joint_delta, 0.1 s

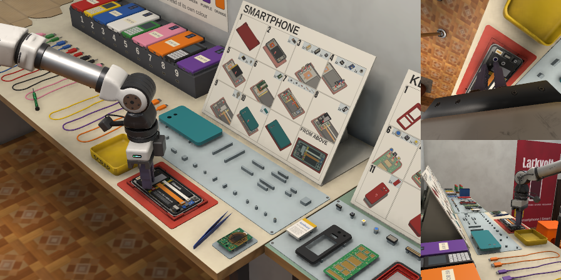R joints -48 104 107 117 86 69 -3, 671 -51 25, 2 1 -100, 89 45 2, 14. Torso joints 620. Camera -232 -897 949, 67 49 -56, 57 -82 -5

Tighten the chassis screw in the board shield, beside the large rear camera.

R499498500500500498500497
